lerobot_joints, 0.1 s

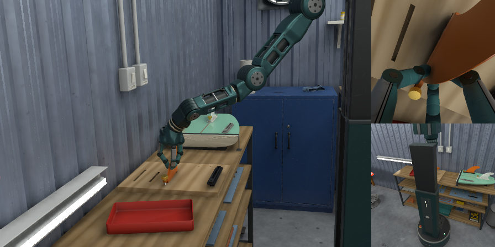R joints -30 37 40 -40 -46 -125, 582 214 77, 8 -8 -99, -99 11 -9, 1, tips 0 -12 152, 7 4 151, -5 3 151. Torso joints 835. Base. Camera 202 1680 587, 21 -95 -22, -98 -20 -4
{"j1.pos": -30.1, "j2.pos": 36.6, "j3.pos": 39.8, "j4.pos": -39.6, "j5.pos": -46.4, "j6.pos": -124.9, "grip.pos": 1, "thumb_x.pos": 0.0, "thumb_y.pos": -12.3, "thumb_z.pos": 151.9, "index_x.pos": 7.4, "index_y.pos": 4.3, "index_z.pos": 151.3, "middle_x.pos": -4.8, "middle_y.pos": 2.8, "middle_z.pos": 151.2, "t1.pos": 834.7, "forward.pos": 0.0, "left.pos": 0.0, "turn_left.pos": 0.0}

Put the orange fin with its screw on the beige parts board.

{"j1.pos": -29.4, "j2.pos": 35.5, "j3.pos": 41.8, "j4.pos": -37.6, "j5.pos": -45.6, "j6.pos": -125.9, "grip.pos": 0, "thumb_x.pos": -2.0, "thumb_y.pos": 4.7, "thumb_z.pos": 142.0, "index_x.pos": -8.6, "index_y.pos": -1.7, "index_z.pos": 141.3, "middle_x.pos": 4.2, "middle_y.pos": -9.2, "middle_z.pos": 143.2, "t1.pos": 834.7, "forward.pos": 0.0, "left.pos": 0.0, "turn_left.pos": 0.0}
